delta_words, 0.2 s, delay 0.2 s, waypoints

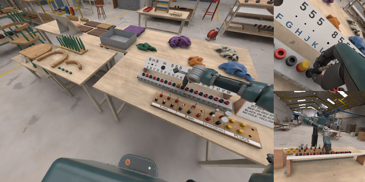R 341 518 457, 5 100 1, 45 -3 89, 11, tips 15 32 124, 24 58 125, 6 57 125, -10 43 56, -22 42 51. Base. Camera 612, 0 79 61, 100 0 0

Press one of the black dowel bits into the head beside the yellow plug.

R right 1 down 9 tipaway 0 close 11t502524491i497488496m499487494r500500500l501499501 B500500500
